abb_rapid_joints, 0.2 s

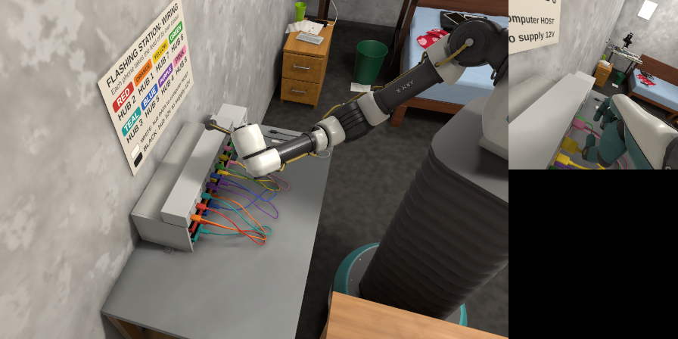R joints 24 30 69 -14 -114 134, 375 -587 951, 10 -30 -95, -87 -50 6, 14, tips 17 25 107, 17 66 108, 6 43 72, -10 42 61, -22 39 57. Torso joints 438. Base. Camera 874 10 1768, -45 -47 -76, -72 69 0
MoveAbsJ [24.1,30.4,69.3,-14.1,-114.1,133.9], vmax, fine, tool0;
g_MoveTo 14.4;
Set_thumb [16.8,25.1,106.8];
Set_index [17.3,66.0,107.8];
Set_middle [6.4,43.0,72.2];
Set_ring [-9.7,41.5,61.4];
Set_little [-21.8,39.5,56.7];
Set_torso [438.0];
Set_base [0.0,0.0,0.0];

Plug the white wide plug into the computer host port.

MoveAbsJ [22.5,30.8,72.3,-13.8,-114.4,132.2], vmax, fine, tool0;
g_MoveTo 11.5;
Set_thumb [17.4,28.2,106.4];
Set_index [17.2,65.7,107.8];
Set_middle [6.4,43.4,73.6];
Set_ring [-9.7,39.7,65.2];
Set_little [-21.6,39.7,58.2];
Set_base [0.1,-0.1,0.0];
